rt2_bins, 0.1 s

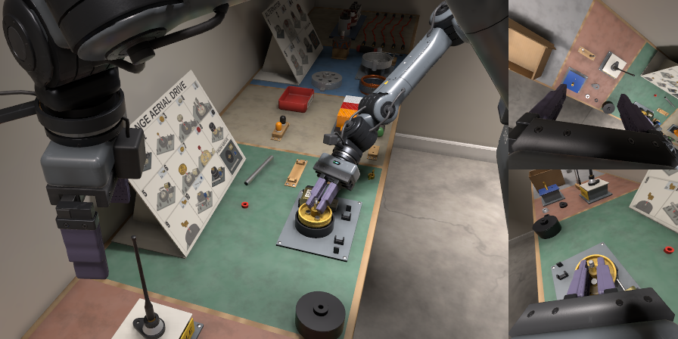R 408 -166 66, 30 79 -53, 93 -35 0, 18. L 525 392 436, 11 -5 -99, 33 -94 8, 94. Base. Camera 259 680 750, 28 -78 -57, -95 -33 -1

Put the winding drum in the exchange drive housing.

0 128 128 128 129 128 128 166 128 128 128 128 128 128 0 128 128 128
